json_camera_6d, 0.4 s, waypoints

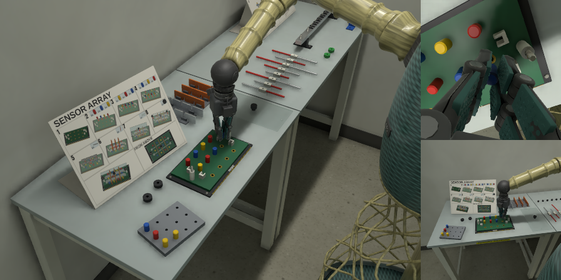R 41 -30 1562, -2 78 63, 95 -18 24, 11. Camera 1058, 1 -77 -64
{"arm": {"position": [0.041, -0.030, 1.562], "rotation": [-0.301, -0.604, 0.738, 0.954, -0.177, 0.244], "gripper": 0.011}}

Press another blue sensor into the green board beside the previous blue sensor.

{"arm": {"position": [0.041, -0.028, 1.564], "rotation": [-0.302, -0.606, 0.736, 0.953, -0.178, 0.244], "gripper": 0.000}}
